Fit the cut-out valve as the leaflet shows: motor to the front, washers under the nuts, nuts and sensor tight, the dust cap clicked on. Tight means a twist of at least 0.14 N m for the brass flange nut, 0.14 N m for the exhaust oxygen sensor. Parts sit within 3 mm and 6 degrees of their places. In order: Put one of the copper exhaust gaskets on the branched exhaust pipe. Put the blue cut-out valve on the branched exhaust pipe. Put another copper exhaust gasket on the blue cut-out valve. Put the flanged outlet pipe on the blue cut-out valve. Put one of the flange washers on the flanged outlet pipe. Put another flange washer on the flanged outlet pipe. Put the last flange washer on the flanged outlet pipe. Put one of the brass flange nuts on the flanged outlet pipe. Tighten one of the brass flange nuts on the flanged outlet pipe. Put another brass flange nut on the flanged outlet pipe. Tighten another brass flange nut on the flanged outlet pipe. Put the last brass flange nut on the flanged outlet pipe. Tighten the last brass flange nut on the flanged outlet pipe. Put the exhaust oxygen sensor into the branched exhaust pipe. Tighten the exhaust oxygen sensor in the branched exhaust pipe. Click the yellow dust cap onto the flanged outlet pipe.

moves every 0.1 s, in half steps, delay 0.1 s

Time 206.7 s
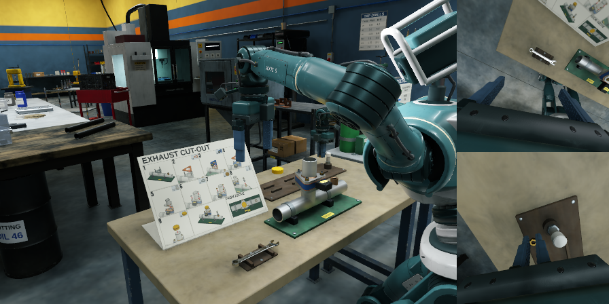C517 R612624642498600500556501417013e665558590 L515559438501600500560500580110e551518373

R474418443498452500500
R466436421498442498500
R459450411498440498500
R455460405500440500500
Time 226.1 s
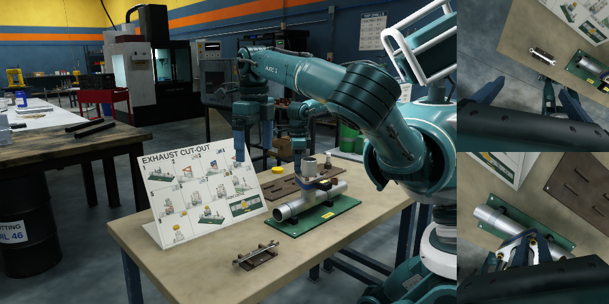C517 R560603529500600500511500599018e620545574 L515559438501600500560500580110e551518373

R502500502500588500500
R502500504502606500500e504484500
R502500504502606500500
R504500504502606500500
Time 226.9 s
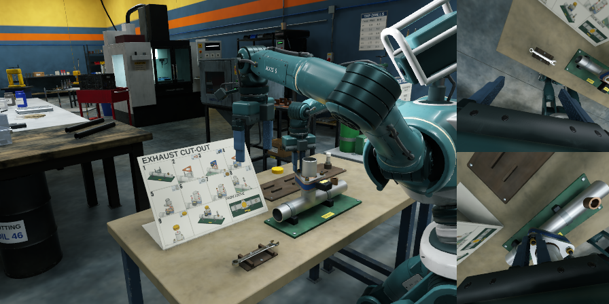C517 R561603530501600500600499507014e622541574 L515560438501600500560500580110e551518373

R500500500500516500510
R498500500500460500504
R496500500500418500500
R496500498498398500500
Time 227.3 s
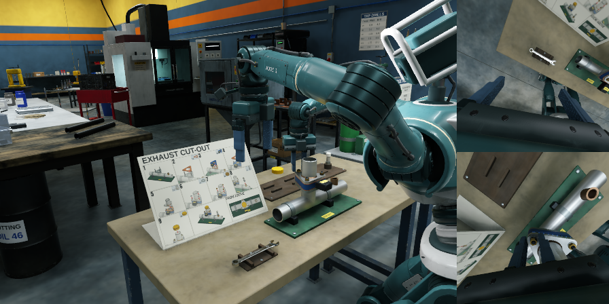C517 R561603530500600500600500502023e622540573 L515559438501600500560500580110e551518373

R496500498498394500500
R498500498500394500500e496508500
R498500498500394500500
R498500496500394500500
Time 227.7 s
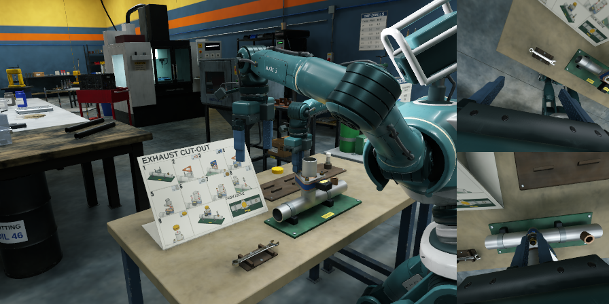C517 R560603530500600500564500577018e621543574 L515559438501600500561500580110e551518373

R498500496498402500500
R498500498500438500500
R500500500500484500493
R500500502500540500500
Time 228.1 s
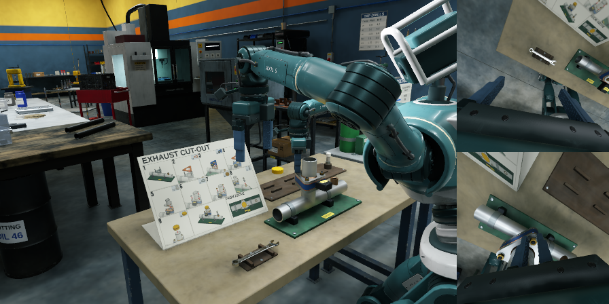C517 R560603529500600500513500599018e620545574 L515559438501600500560500580110e551518373

R502500504500584500500e502486498
R502500504502602500500
R502500504502606500500
R504500502500606500500
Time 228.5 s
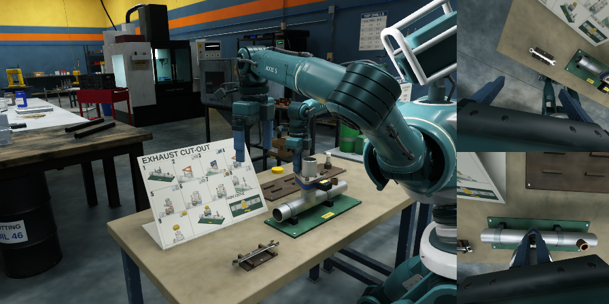C517 R560603530500600500566499575013e621543574 L515559438501600500560500580110e551518373

R504500502500606500500
R504500502502606500500e504482498
R504500500502598500500
R502500500500562500500
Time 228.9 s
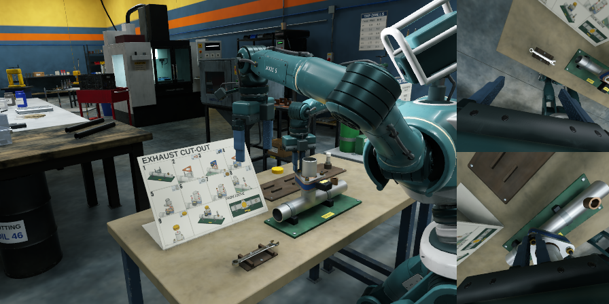C517 R561603530500600500600500507013e622541574 L515559438501600500560500580110e551518373

R500500500500516500505
R498500500500460500500
R496500500500418500500
R496500500498398500500e496512500
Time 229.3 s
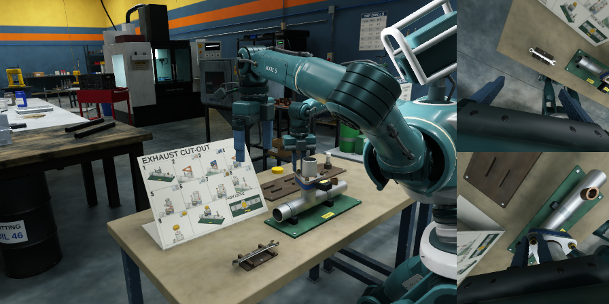C517 R561603530500600500599500510018e622541574 L515559438501600500560500580110e551518373

R496500498498394500500
R498500496500394500500
R498500496500394500500
R498500496500394500500
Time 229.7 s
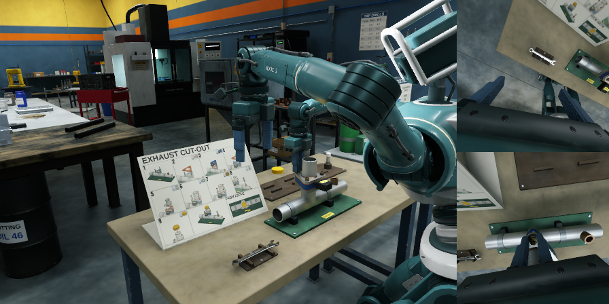C517 R560603530500600500564500577018e621543574 L515559438501600500560500580110e551518373

R498502498500402498500e496504498
R498500498500436500500
R500500500500484500493
R502500500500540500500
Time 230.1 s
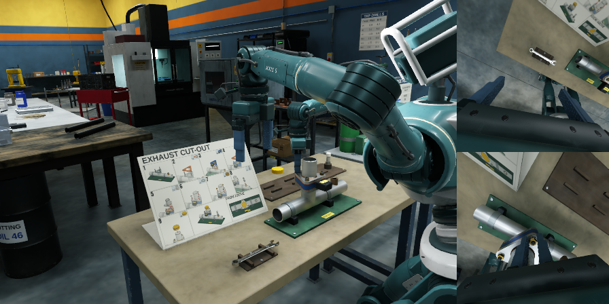C517 R560604529500600500513499599018e620545574 L515559438501600500560500580110e551518373

R502500504500584500500
R502500504500602500500
R504500504502606500500
R504500502502606500500e504482498
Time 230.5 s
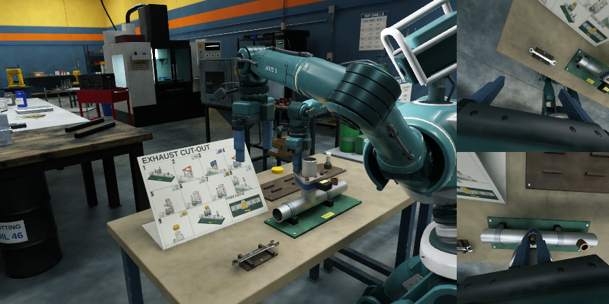C517 R560603530500600500566500575014e621544574 L515559438501600500560500580110e551518373

R504500502500606500500
R504500500500606500500
R504500500500598500500
R502500500500562500500
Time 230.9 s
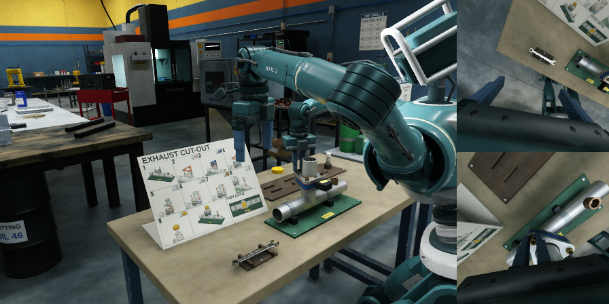C517 R561604530500600500600500507014e622541574 L515559438501600500560500580110e551518373

R500500500500516500510
R498500500500460500504
R496500500500418500500e496504498
R496500498500398500500
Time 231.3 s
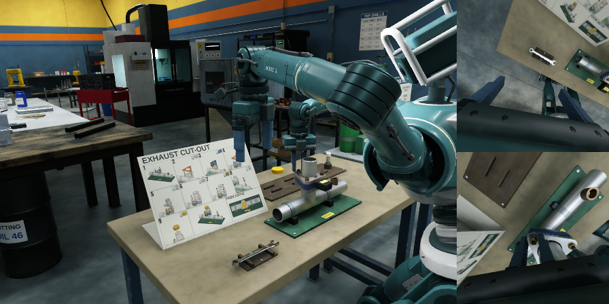C517 R561604530500600500600500510018e622541574 L515559438501600500560500580110e551518373

R496500498500394500500
R496500498500394500500
R498500498498394498500
R498500496498394498500
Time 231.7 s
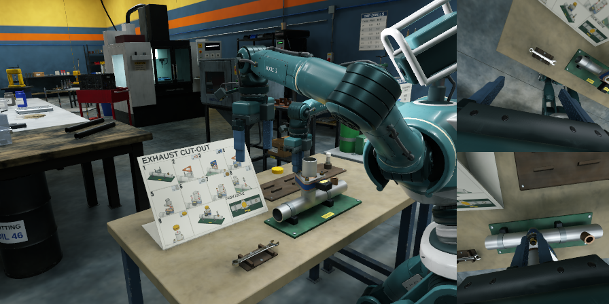C517 R560603530500600500564500577018e621543574 L515559438501600500560500580110e551518373

R498500496500400500500e496504498
R500500498500438500500
R500500500500484500492
R500500502500540500500
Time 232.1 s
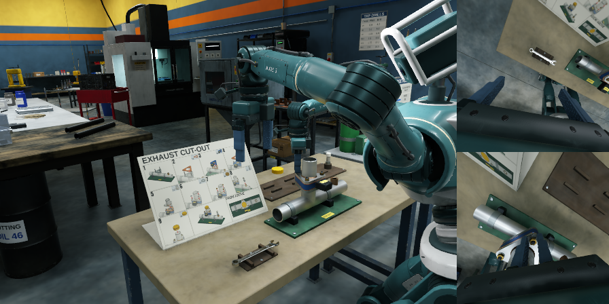C517 R560604529501600500512500599018e620545574 L515559438501600500560500580110e551518373

R500500502500584500500
R502500504502604500500
R504500504502606500500
R504500502502606500500e506484500
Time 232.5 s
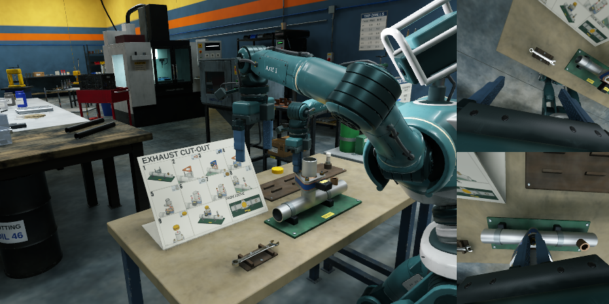C517 R560604530501600500566499575013e621544574 L515559438501600500560500580110e551518373

R504500502502606500500
R504500500502606500500
R504500500500598500500
R502500500500562502500
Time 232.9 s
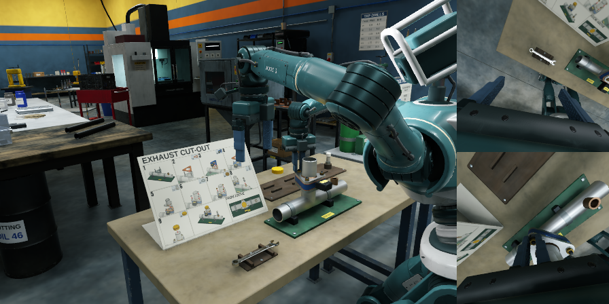C517 R561604530501600500600499507013e621541574 L515559438501600500560500580110e551518373

hold
R500500500500504500500
hold
R500500500500492500505
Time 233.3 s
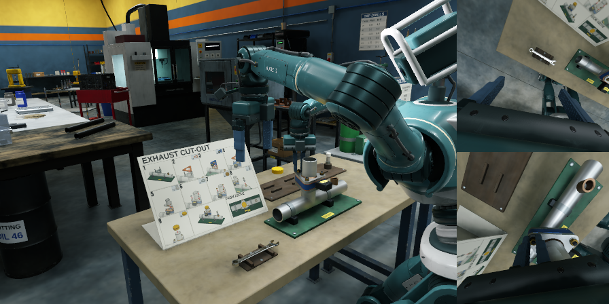C517 R561604530500600500599500488013e622541574 L515559438501600500560500580110e551518373

R498500500500456500500e498498498
R496500500500416500500
R496500498500398500500
R496500498498394500500
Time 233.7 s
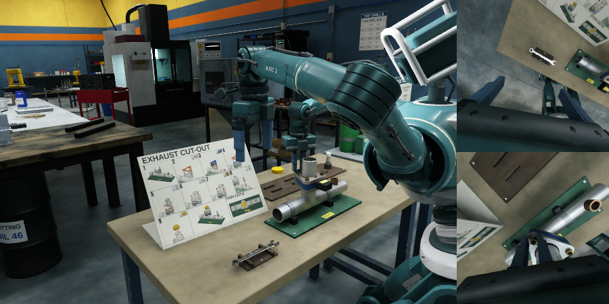C517 R560604530500600501596500529018e622541574 L515559438501600500560500580110e551518373

R496500498498394498500
R498500498500394500500
R498500496500394500500e496504498
R500500496500402500500
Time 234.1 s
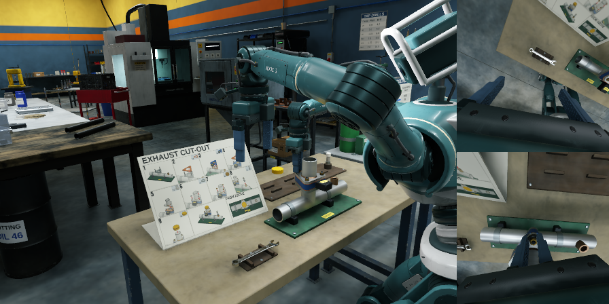C517 R560604530500600500547500588018e621545574 L515559438501600500560500580110e551518373

R498500498500438500500
R500500500500484500493
R500500502500540500500
R502500502500584500500
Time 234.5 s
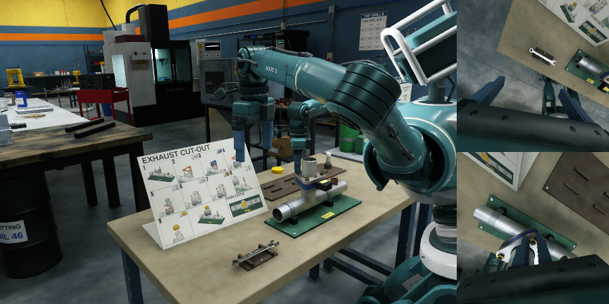C517 R560604529500600500517500599015e620545574 L515559438501600500560500580110e551518373

R502500504500602500500
R502500504502606500500
R504500502502606500500e504482498
R504500502500606500500
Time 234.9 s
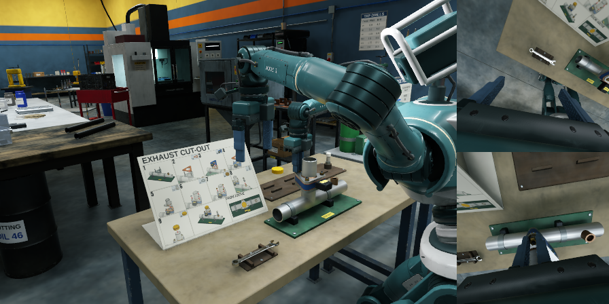C517 R560604530500600500579500561014e621544574 L515559438501600500560500580110e551518373

R504500500500606500500
R504500500500600500500
R502500500500562500500
R500500500500516500510
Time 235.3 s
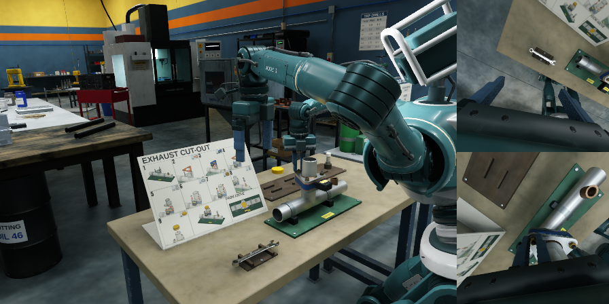C517 R561604530500600500600500498014e622541574 L515559438501600500560500580110e551518373

R498500500500460500504e498498498
R496500500500416500500
R496500498500398500500
R496500498500394500500
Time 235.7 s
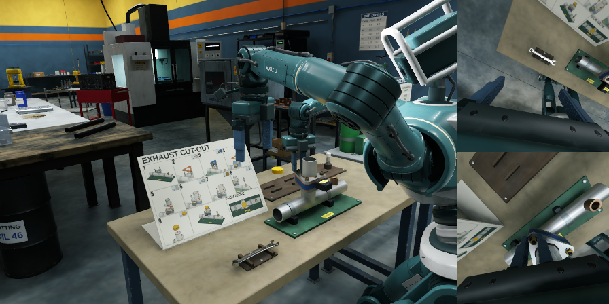C517 R560604530500600500596500529018e622541574 L515559438501600500560500580110e551518373

R498500498498394500500
R498500498498394500500
R498500498500394500500e496504498
R498500496500402500500
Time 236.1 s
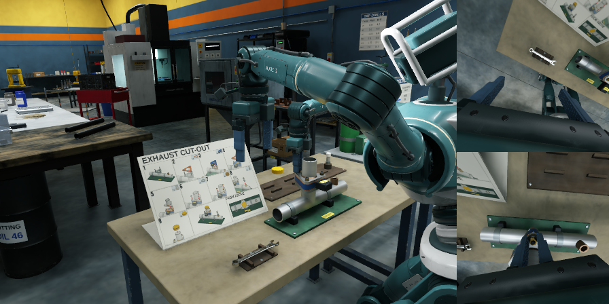C517 R560604530500600500556500583018e621545574 L515559438501600500560500580110e551518373

R498500496500438500500
R500500500500484500492
R500500502500540500500
R502500502500584500500
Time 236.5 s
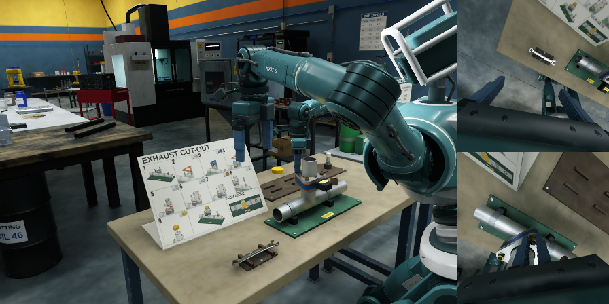C517 R560604529500600500517500599013e620545574 L515559438501600500560500580110e551518373

R502500504502602500500
R502500504502606500500
R504500502500606500500e504482498
R504500502500606500500
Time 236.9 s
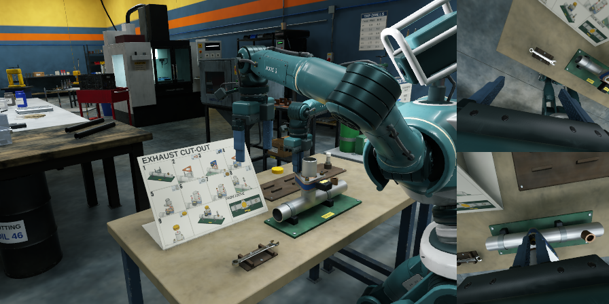C517 R560604530500600500579500561013e621544574 L515559438501600500560500580110e551518373

R504500500500606500500
R504500500502598500500
R502500500500562500500
R500500500500516500505
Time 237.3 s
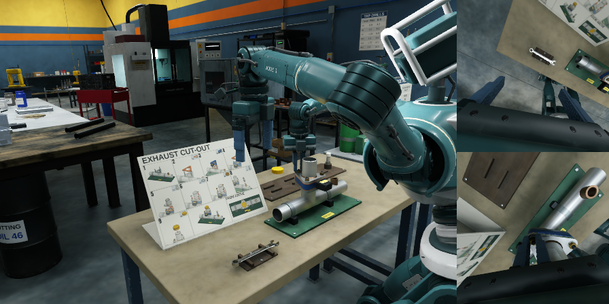C517 R561604530500600500600500493013e622541574 L515559438501600500560500580110e551518373

R498500500500460500500
R496500500500416500500
R496500498500398500500e496508500
R496500498498394500500
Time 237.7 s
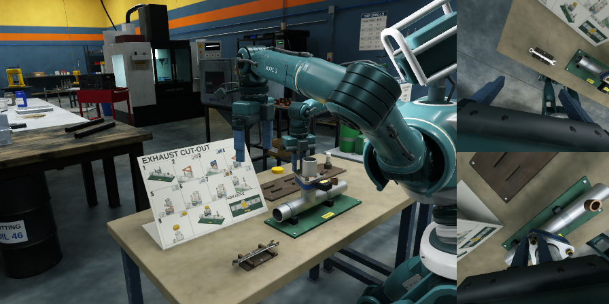C517 R560604530500600500596500529018e622542574 L515559438501600500560500580110e551518373

R498500498498394500500
R498500498500394500500
R498500496500394500500
R498500496500402498500
